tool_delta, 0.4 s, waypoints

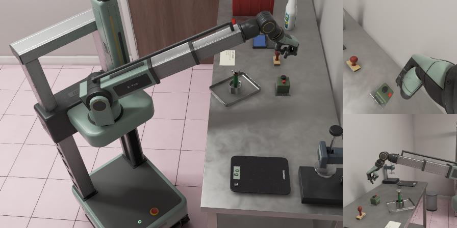R 391 1099 1392, 0 100 0, 99 0 17, 0, tips 21 44 81, 18 46 124, 6 44 74, -10 41 66. Camera 1284, -7 71 70, 100 10 0

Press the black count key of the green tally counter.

R500500500501500500514t496479539i500540505m499512534r499503529
